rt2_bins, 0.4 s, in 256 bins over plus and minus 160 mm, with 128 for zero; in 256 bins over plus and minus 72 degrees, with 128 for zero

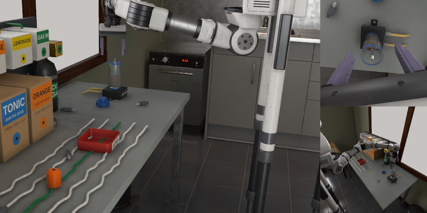R 769 -219 208, 0 0 -100, 97 26 0, 78. Base. Camera 269 1542 547, 15 -94 -30, -98 -17 4

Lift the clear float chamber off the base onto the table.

0 126 108 99 128 128 113 74 128 128 128
